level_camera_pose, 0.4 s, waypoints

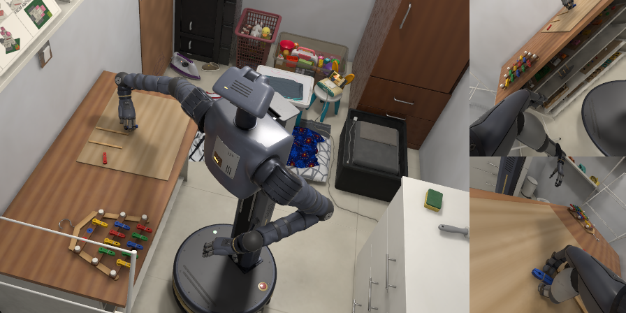R -317 1597 1569, -1 100 -1, 29 0 -96, 24, tips 15 27 125, 21 66 125, 4 66 125, -12 48 116, -21 39 60. L 128 1587 898, 0 100 0, 94 0 -35, 96, tips 15 12 123, 21 -106 124, 4 -106 125, -13 -107 122, -28 -104 102. Base. Camera 1622, 8 74 66, 99 -11 0
R421899642499600499529500404024t500500500i500500500m500500500r500500500l500500500 L532897474500600500594500465096t500500500i500500500m500500500r500500500l500500500 B500500500

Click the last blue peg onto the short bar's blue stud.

R421900642499600499529500404018t500507499i500497500m499497500r500502501
